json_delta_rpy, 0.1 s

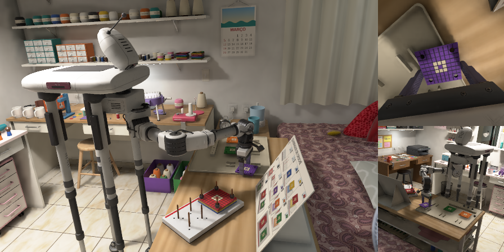R 782 50 28, 0 6 -100, -20 -98 -6, 90. Base. Camera 923 -1232 723, -30 89 -34, 95 30 -5

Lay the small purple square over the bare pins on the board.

{"arm": {"position": {"x": -0.1, "y": -0.7, "z": 5.2}, "grip": 0.77}}
